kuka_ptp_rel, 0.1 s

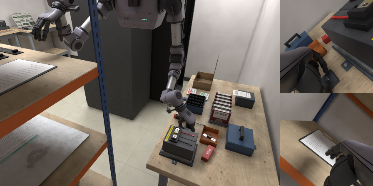R joints 38 23 123 -155 106 -170, 536 -224 543, 26 -1 -97, 97 5 26, 96, tips 15 -12 123, 26 105 124, 5 106 125, -16 106 122, -40 102 103. L joints -12 8 77 -33 -62 95, 319 428 16, 0 0 -100, -22 -98 0, 9, tips 16 -29 109, 22 -62 110, 5 -43 74, -11 -40 66, -27 -38 60. Torso joints 749. Base. Camera 1144 476 755, -79 -33 -52, -39 92 0

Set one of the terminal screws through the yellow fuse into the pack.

L: GRIP(7.3)
L: SET_thumb({thumb_x 0.1, thumb_y 1.1, thumb_z -0.5})
L: SET_index({index_x -0.5, index_y 1.8, index_z -0.5})
L: SET_little({little_x 0.0, little_y 0.0, little_z -1.1})
